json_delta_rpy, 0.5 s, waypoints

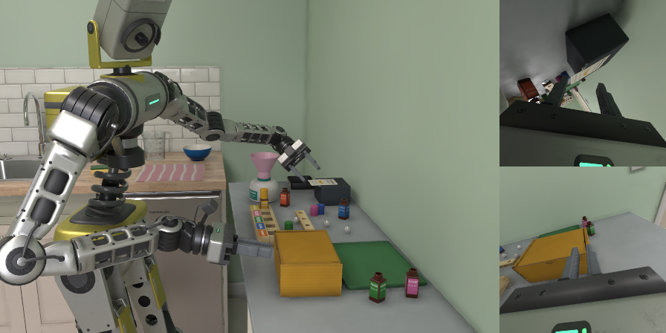R 394 -176 932, 97 13 -19, 13 -99 0, 14. L 493 518 920, 59 -64 -48, 71 14 69, 53. Base. Camera 471 -1163 1366, -11 96 -25, 99 11 0

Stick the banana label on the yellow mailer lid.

{"right": {"grip": 0.00}, "left": {"position": {"x": 3.4, "y": -3.9, "z": -2.5}, "rotation": {"roll": 0.1, "pitch": 0.0, "yaw": 0.0}, "grip": 0.12}, "base": {"forward": 0.1, "left": 0.0, "turn_left": 0.0}}
